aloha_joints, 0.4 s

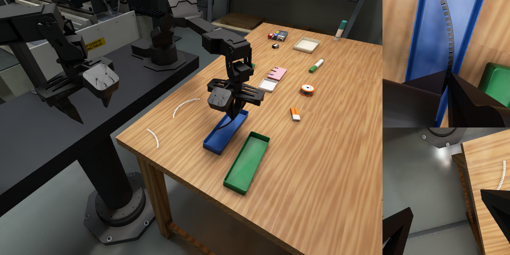R joints 53 24 63 3 93 54, 339 -82 173, -3 4 -100, 1 100 4, 66. L joints 29 49 39 -2 89 -59, 567 199 64, 5 1 -100, 100 4 5, 4. Camera 750 -260 493, -42 58 -70, 82 58 -2
[0.503, 0.861, 0.687, -0.035, 1.552, -1.027, 0.05, 0.927, 0.420, 1.093, 0.049, 1.618, 0.934, 1.00]

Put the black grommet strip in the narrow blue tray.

[0.518, 0.861, 0.785, -0.059, 1.434, -1.028, 0.00, 0.927, 0.420, 1.093, 0.049, 1.619, 0.934, 1.00]
